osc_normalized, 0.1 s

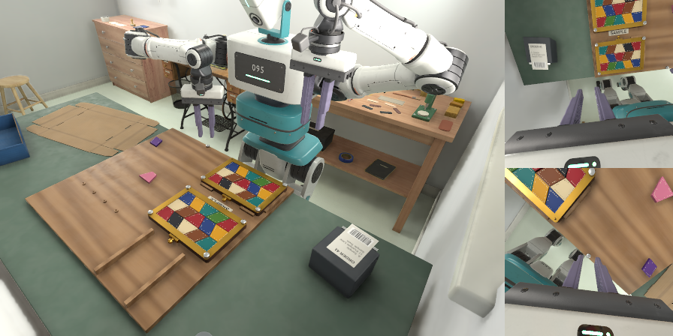R 315 -91 73, 0 0 -100, 57 -82 0, 29. L 329 299 262, 0 0 -100, 0 -100 0, 29. Base. Camera 923 564 602, -64 -47 -61, -61 79 2

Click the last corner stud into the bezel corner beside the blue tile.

[0.001, 0.003, 0.000, 0.000, 0.000, 0.000, 0.55, 0.000, 0.000, 0.000, 0.000, 0.000, 0.000, 0.54, 0.000, 0.000, -0.005]
